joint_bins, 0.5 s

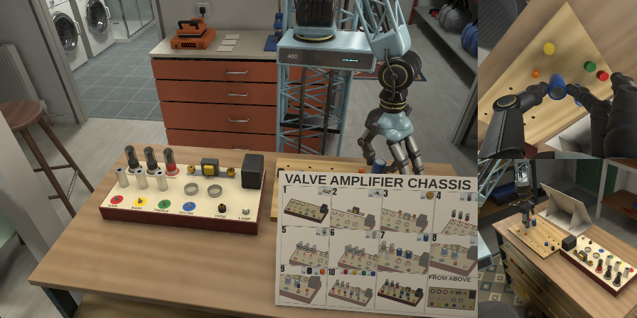R joints -2 41 34 122 -49 28 19, 530 273 98, 3 4 -100, 58 82 5, 28, tips 0 -27 175, 30 104 172, 0 24 177, -30 104 171. Torso joints 559. Base. Camera 1362 161 708, -74 -29 -61, -33 94 -5

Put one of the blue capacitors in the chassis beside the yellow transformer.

187 121 146 125 144 142 68 23 128 128 128 128 127 129 128 128 128 128 123 131 128 128 128 128
